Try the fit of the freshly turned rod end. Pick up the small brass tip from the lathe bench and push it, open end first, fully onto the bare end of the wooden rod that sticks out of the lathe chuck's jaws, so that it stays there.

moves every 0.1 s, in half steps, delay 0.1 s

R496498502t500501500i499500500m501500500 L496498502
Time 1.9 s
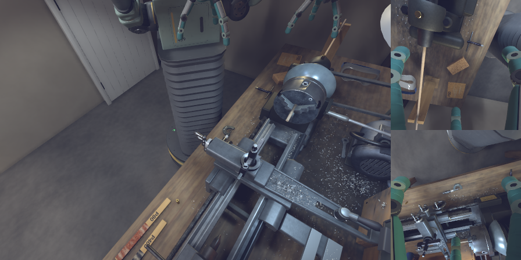C551 R502563396500600500599500515142t500418647i571541647m429541647e433518401 L594578424500600500401500485142t500582647i571459647m429459647e609522493

R493506495498494501500t500509500i492496500m508496500
R486520480496484502500t500512500i490494500m510494500
R475536463495472503500t500511500i491494500m509494500
R467550447493462504500t500508499i491495499m509495499
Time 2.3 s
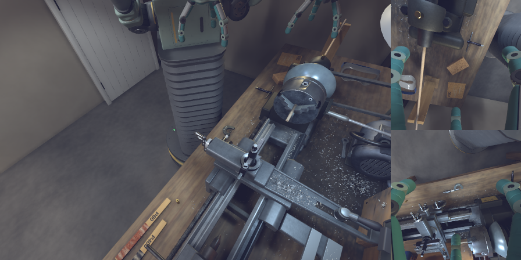C551 R501565394499600499598501520128t500428647i562536647m438536647e433519401 L594578424500600500401500485142t500582647i571459647m429459647e609522493

R462558438491456504500t500506500i491495500m509495500
R461562437491452504500t500505500i491495500m509495500
R461562437491452504500t500506500i490494500m510494500
R462560438490450503500t500507500i490494500m510494500
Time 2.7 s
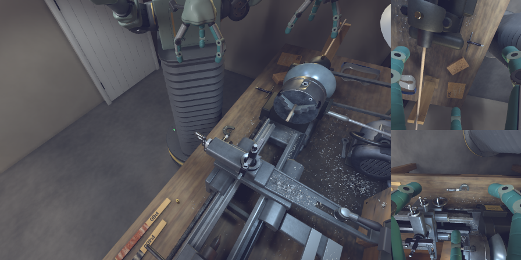C551 R496575383498600494590505544107t500436647i552530647m448530647e428524397 L594578424500600500401500485142t500582647i571459647m429459647e609522493

R462558438488452504500t500508500i490494500m510494500
R462556438487452502500t500508500i490494500m510494500
R463556440487452502500t500508500i490494500m510494500
R463556440487452502500t500508500i490494500m510494500
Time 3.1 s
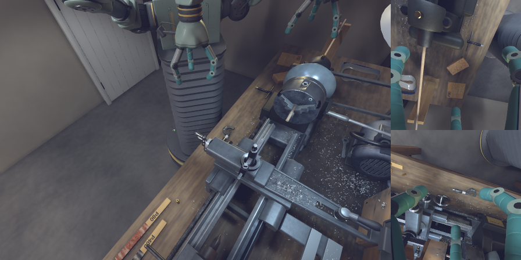C551 R490585372499599488574509567082t500445647i540523647m460523647e422529394 L594578424500600500401500485142t500582647i571459647m429459647e609522493

R463556440487452502500t500508500i489494500m511494500
R465554439487452502500t500511500i489494500m511494500
R466554441487452500500t500512500i489494500m511494500
R468552440487452500500t500512500i489494500m511494500
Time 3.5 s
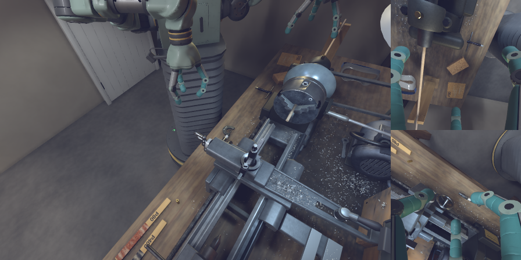C551 R485595361502598481552515584056t500457647i528516647m472516647e416536391 L594578424500600500401500485142t500582647i571459647m429459647e609522493

R468552440487452500500t500512500i490494500m510494500
R468550440485452501500t500513500i495497500m505497500
R468550440485452501500t500513500i496497500m504497500
R469550442485452501500t500507500i498499499m502499499
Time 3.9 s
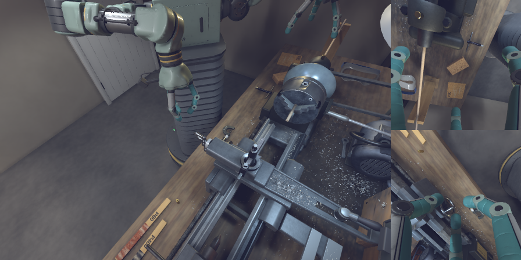C551 R480604351508596475527522594031t500472647i518511647m482511647e409543389 L594578424500600500401500485142t500582647i571459647m429459647e609522493

R469548442485452501500t500507497i487493494m513493494
R470548441484452499500t500504500i499500500m501500500
R470548441484452499500t500508497i491495496m509495496
R472548440484452499500t500515494i485491491m515491491
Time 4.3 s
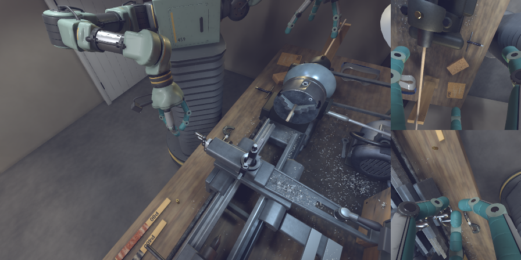C551 R476613340516594470500530595016t500480646i512507645m488507645e403551388 L594578424500600500401500485142t500582647i571459647m429459647e609522494

R472546440485454501500t500501500i500499500m500499500
R472546440485454501500t500495503i509505504m491505504
R475544441485454501500 L499496503
R475544441484452499500
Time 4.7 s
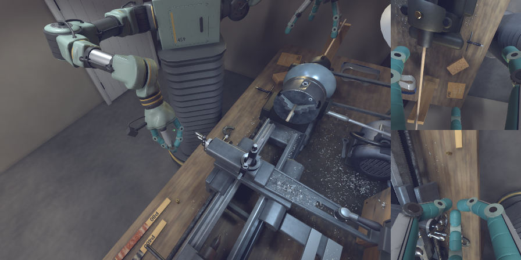C551 R472620331523592468477537590008t500485645i510505644m490505644e398559387 L594578424500600500401500485142t500582647i571459647m429459647e609522494

R477544440482452500500
R477544440482452500500
R478544442482452500500
R479544441482452500500
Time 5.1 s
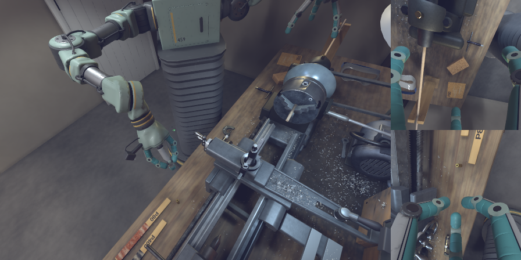C551 R469629319533589468451546574021t500481647i516509646m484509646e397567386 L594578424500600500401500485142t500582647i571459647m429459647e609522494

R481540445482456500500
R485532452485464501500
R488524463487472502500
R492516475491478500500
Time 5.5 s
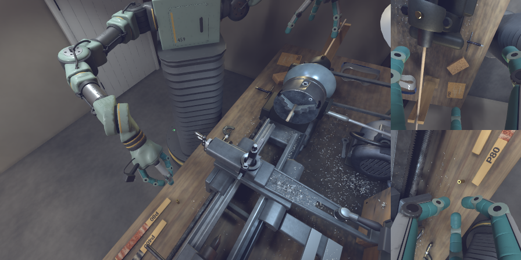C551 R466635310541586469435552556021t500481647i516509646m484509646e399576385 L594578424500600500401500485142t500582647i571459647m429459647e609522494

R493510486494486501500
R495504494
hold
R499498503
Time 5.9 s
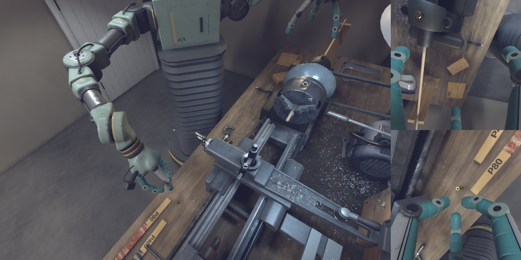C551 R466638307543585469431553549021t500481647i516509646m484509646e401579384 L594578424500600500401500485142t500582647i571459647m429459647e609522494

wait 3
R497496504
R497494504
hold
R497494504
